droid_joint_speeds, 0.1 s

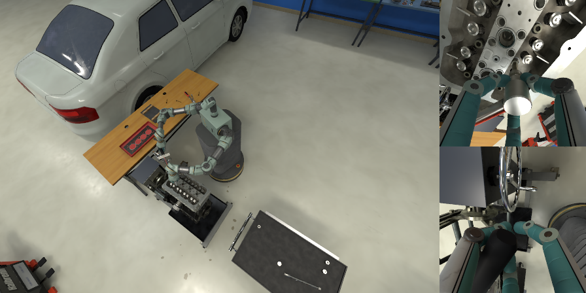R joints 85 39 -80 98 110 -109 -76, 580 -211 925, 25 -1 -97, -95 20 -24, 4, tips 0 -11 147, 9 5 147, -9 -2 145. L joints 95 27 -87 71 118 -110 -24, 651 191 977, 19 4 -98, 22 97 8, 15, tips 0 21 146, 11 -5 145, -13 -5 145. Torso joints 320. Base. Camera 569 935 2515, -25 -43 -87, -78 62 -9

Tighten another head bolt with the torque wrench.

[0.09, 0.08, -0.24, 0.64, 0.03, 0.01, 1.03, 1.00, 0.000, 0.000, 0.000, 0.000, 0.000, 0.000, 0.000, 0.000, 0.000, -0.04, 0.00, 0.09, -0.05, 0.06, -0.07, -0.45, 0.82, 0.000, 0.000, 0.000, 0.000, 0.000, 0.000, 0.000, 0.000, 0.000, 0.000, 0.000, 0.000, 0.00]
